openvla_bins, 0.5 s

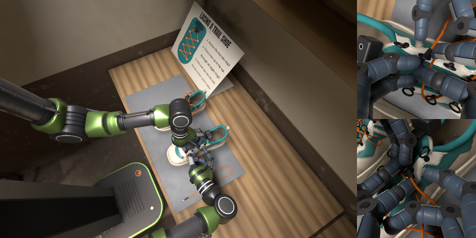R 90 140 704, 7 -58 81, 96 27 11, 0, tips 0 -8 145, 12 17 146, -12 -21 97. L 84 104 714, 56 31 77, -65 73 18, 0, tips 0 5 129, 12 -5 132, -12 -4 130. Base. Camera 800, 0 -41 -91

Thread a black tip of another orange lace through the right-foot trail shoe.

128 128 128 128 128 128 0 128 128 129 128 128 128 128 128 128 126 118 129 153 124 130 0 128 127 128 128 128 128 128 128 128 128 128 128
